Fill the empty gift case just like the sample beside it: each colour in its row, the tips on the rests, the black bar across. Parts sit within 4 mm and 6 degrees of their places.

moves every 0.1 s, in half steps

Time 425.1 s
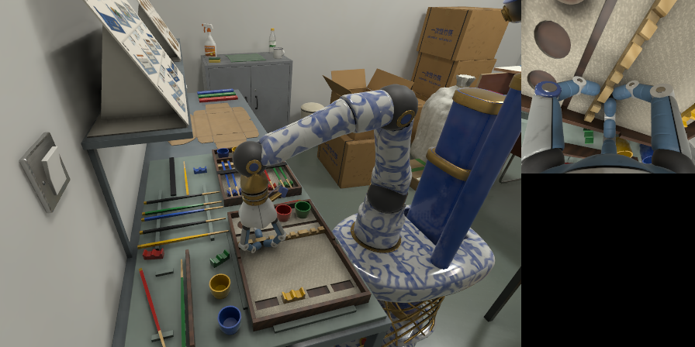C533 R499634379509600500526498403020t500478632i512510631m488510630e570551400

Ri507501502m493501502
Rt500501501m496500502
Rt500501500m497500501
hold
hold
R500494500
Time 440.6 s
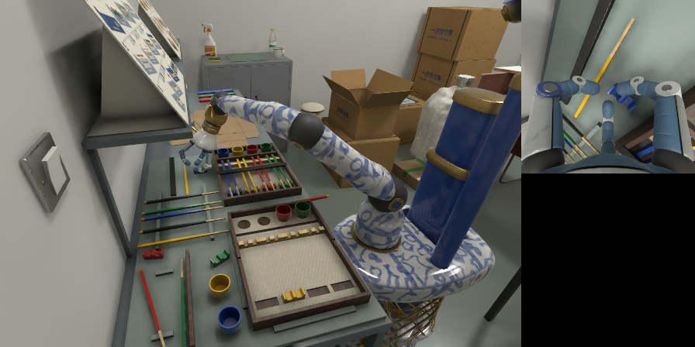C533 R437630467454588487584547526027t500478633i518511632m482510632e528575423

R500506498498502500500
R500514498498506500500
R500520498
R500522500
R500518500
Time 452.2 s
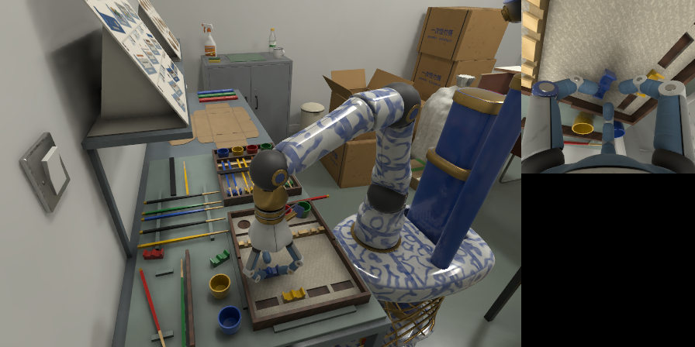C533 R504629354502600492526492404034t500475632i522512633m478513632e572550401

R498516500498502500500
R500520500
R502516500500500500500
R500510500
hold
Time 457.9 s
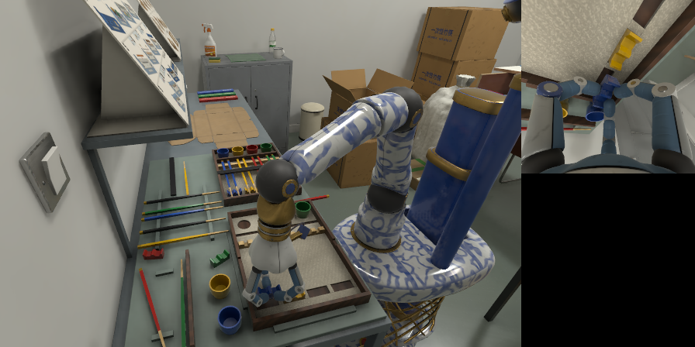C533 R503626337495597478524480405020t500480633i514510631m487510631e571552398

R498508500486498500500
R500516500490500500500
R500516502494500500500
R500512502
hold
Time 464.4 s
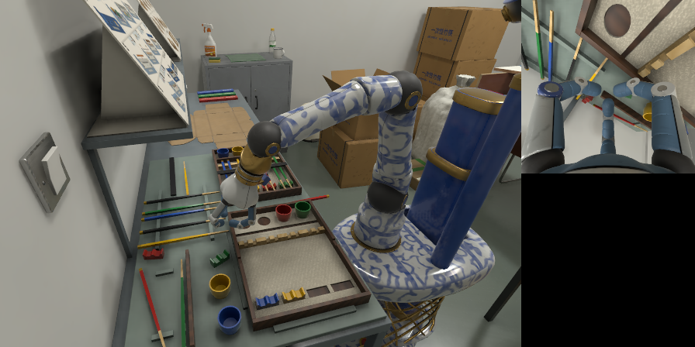C533 R474619386459591503530517406018t500481632i514508632m486508632e576547411

R423522589516506512500t500501500i499499500m501499500
R419528579516506508500t500501501i502501501m498501501
R413534569514508500500
R412536555512510496500
R422534537508510494500
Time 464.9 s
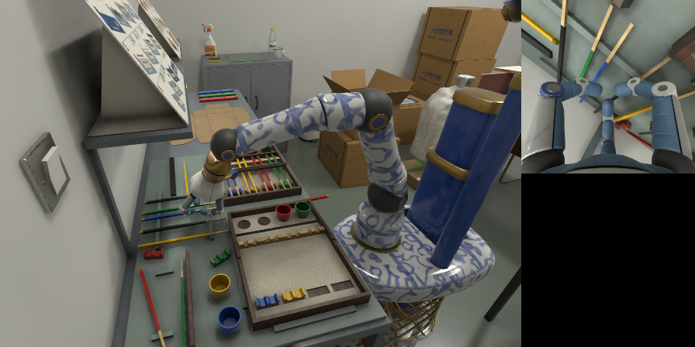C533 R451627405459589518524529407020t500482633i515509632m485509632e559554404

R436528523504510492500
R452522510502508490500
R466516502502506492500
R478508500502504496500
R486504500500502498500
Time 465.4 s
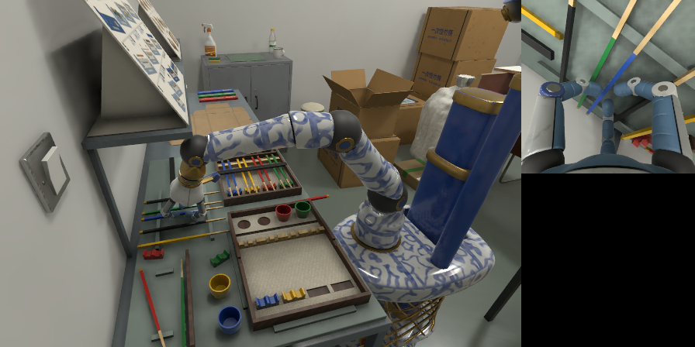C533 R441632407467592522521530407020t500482633i515509632m485509632e543565400

hold
hold
hold
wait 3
R500502500
R500506500500500498500
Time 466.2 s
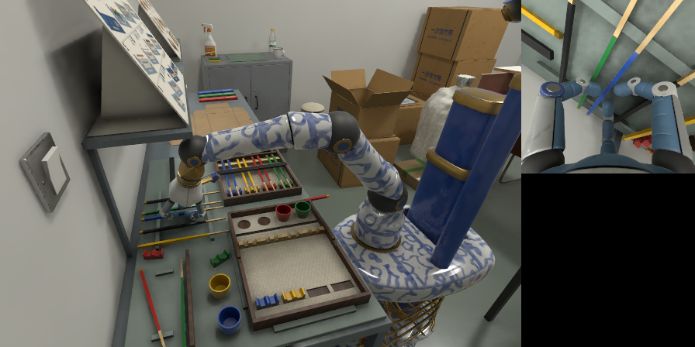C533 R441632407467592522521529407020t500482633i515509632m485509632e542566401

R502510500
R502510500
R500506498
R500504500
R500502500
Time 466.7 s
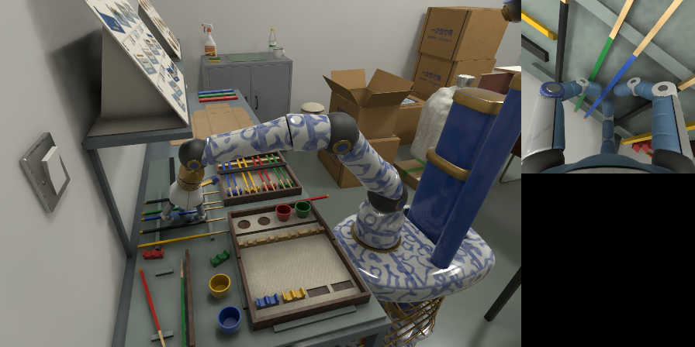C533 R441634407468592522521529407020t500482633i515509632m485509632e542566400

R500502500
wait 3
R500500500
Ri501501501
hold
hold
Rt500505500i496498501m504498500
hold
Rt500505500m504497500
Rt500502500i495497499m504497500
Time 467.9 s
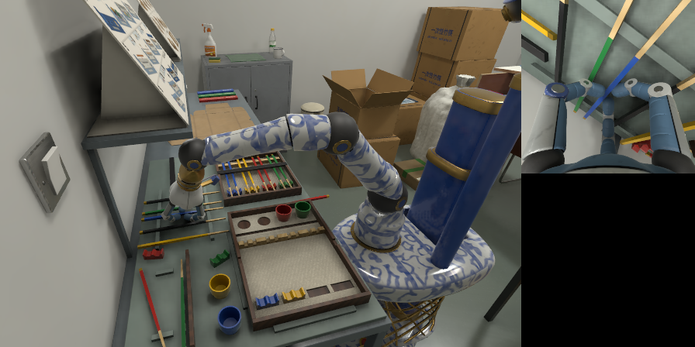C533 R441634407468592522521529407012t500487633i512507633m488507633e542566400

Rt500499500i495497499m500499500
Ri495497499
Ri495497499m499500499
Ri496497500
Rt500501499i500499499m501499499
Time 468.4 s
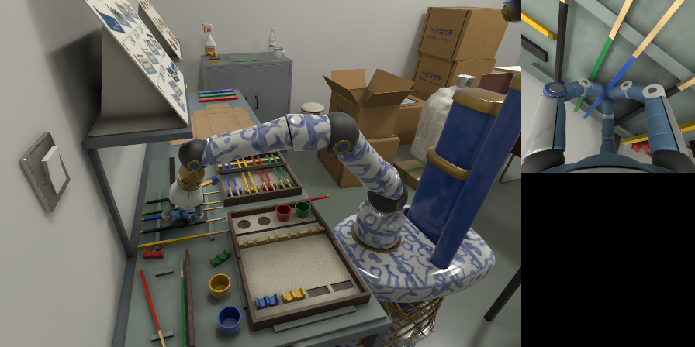C533 R441634407468592522521529407009t500485633i506504633m488507632e542566400

Rt500506496i495496495m507496496
Rt500510494i491494491m512494492
Rt500511493i488492489m513492490
Rm510493492
Rt500510494i488491489m510492492
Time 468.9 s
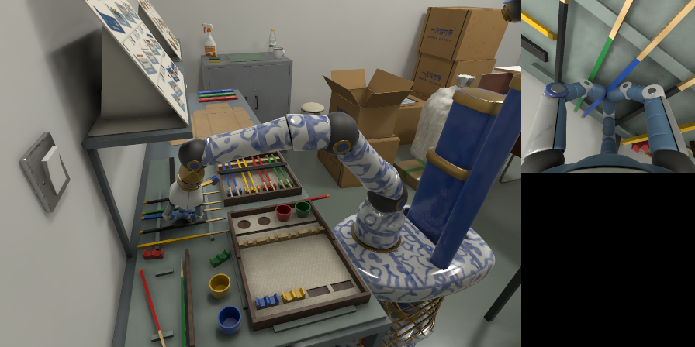C533 R441634407468592522521529407003t500487631i505505631m493506630e542566400

hold
Rm509492492
hold
R500494500
R500488500
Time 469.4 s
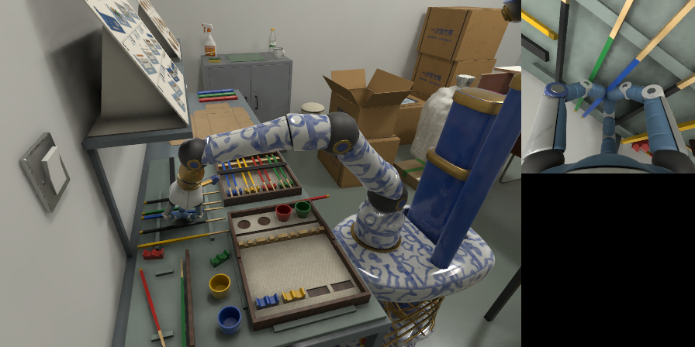C533 R441634407468592522521529407003t500487632i505504632m493506631e542566400

R502486502
R508490502502498502500
R522494500504498502500
R540492498506496502500
R556486494506498502500
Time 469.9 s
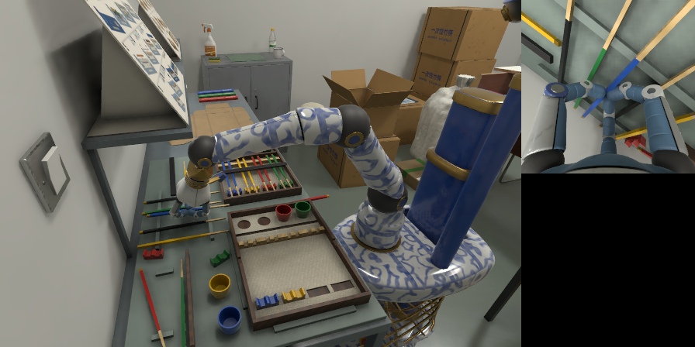C533 R448631407466591524522532408003t500487632i505504632m493506631e548562400

R572478487506504502500
R584472473504514502500
R596466457498528502500
R598466443492546500500
R591470433486560500500e544490480
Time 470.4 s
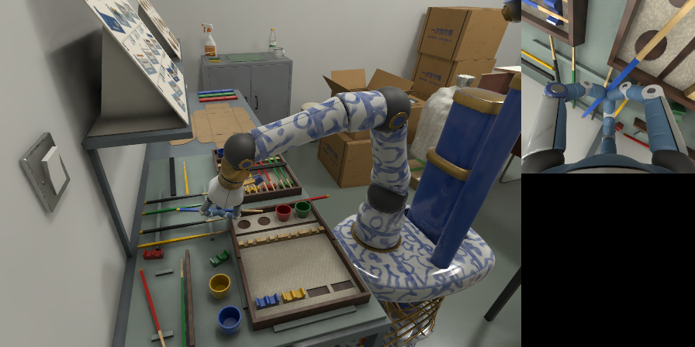C533 R472623396470591529496530405003t500487632i505504632m493506631e567552400

R579478425484568500500m508491492
R569486423484574502500
R557494426486576502500
R551500426488576502500
R545508428488576504500
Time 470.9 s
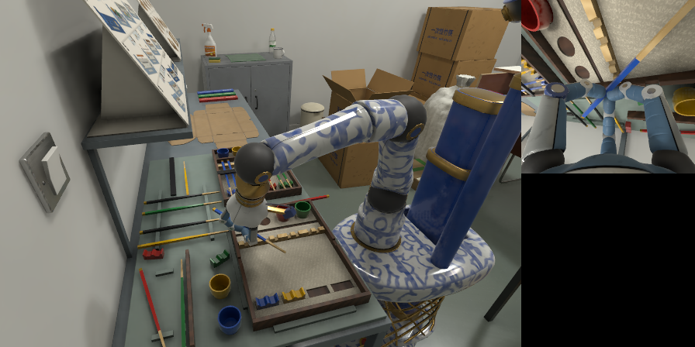C533 R490621376488594531434516426003t500487632i505504631m493506631e571554391

R539514432490572504500
R534520440494564504500
R526524450496554504500
R520522462496542502500
R512522474498528502500e498518474
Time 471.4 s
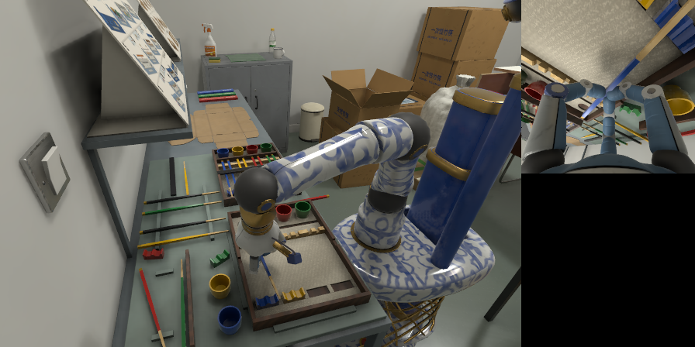C533 R498627362500596529406510468003t500487632i505504631m493506631e570560382

R508520486500518500500
R504516492498508500500i489490488m508490492
R500508498498502500500
R500502500
hold
hold
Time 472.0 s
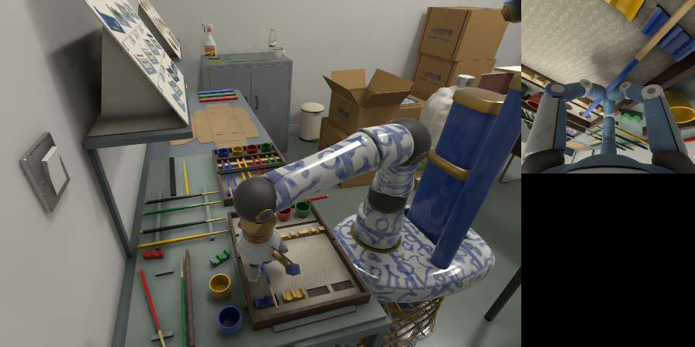C533 R499629360501596529404509473003t500487632i505504631m493506631e570561379

hold
hold
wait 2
R500504500498502504500m507490493
R500508502498502508500
R500510502498502506500
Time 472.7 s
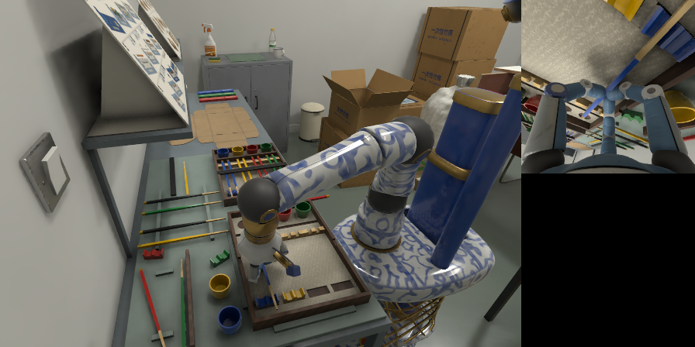C533 R499631361498596528404506474003t500487632i505504632m493506631e571561380

R500512500
R500510500
R502506500
hold
R500500500
Rm506489492
hold
Rt500507496i491493491m505492495
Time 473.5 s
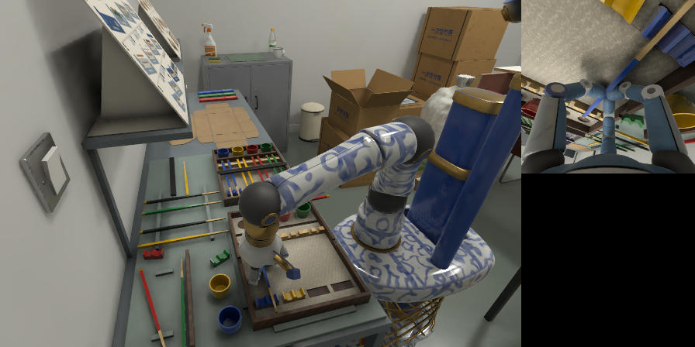C533 R499633361498596527404505474003t500487632i505504632m493506631e572561380

Rt500503498i497497497m502497498
R500500500t500499500i501500500m500501500
Rt500499500i501501500m499501500
Rt500498500i502501500m498501500
Rt500498500m498501500
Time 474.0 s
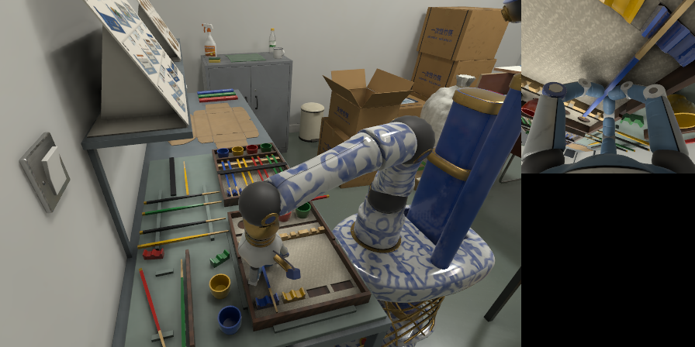C533 R499633361498596527404505474007t500485632i507505632m491507631e572561380

Rt500495500i506503500m495502500
Rt500494500i510504500m495502501
Rt500497500i508503500m495502501
Rt500501500
Ri502501501
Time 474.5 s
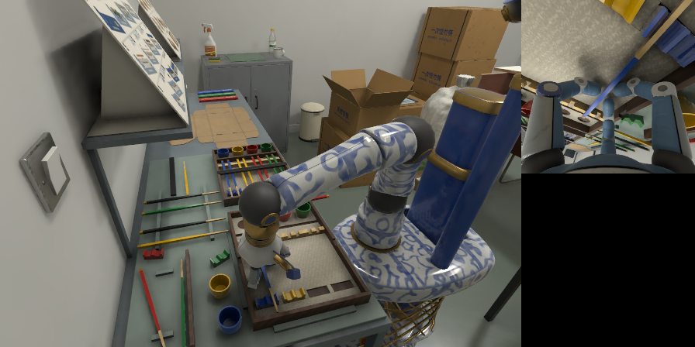C533 R499633361498596527404505474020t500481632i515509632m486509632e572561380

hold
hold
R500492500i501500501m499500500
R500484500
R500474500t500500501
R500470500
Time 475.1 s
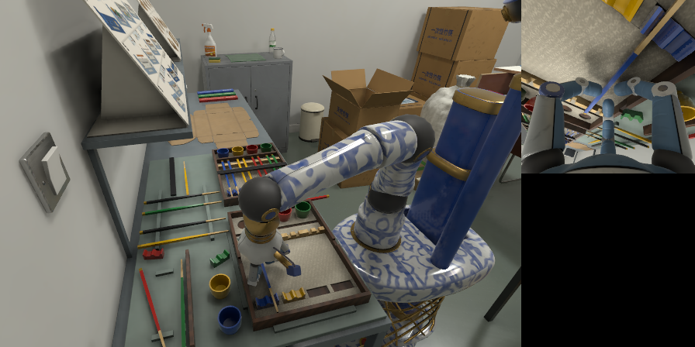C533 R499629360498596527404505474020t500482632i516509633m485509632e572560381

R498472500
R500478502
R500486502
hold
hold
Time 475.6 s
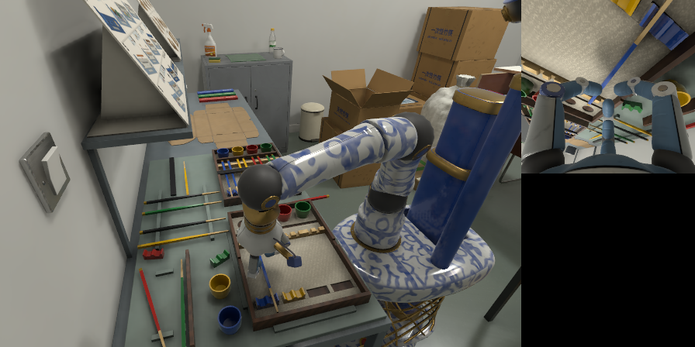C533 R499624361498596527404505474020t500482633i516509633m485509632e572559382

hold
R500496500
R500484500e502486496
R500468500e502468496
R500456500e500458500
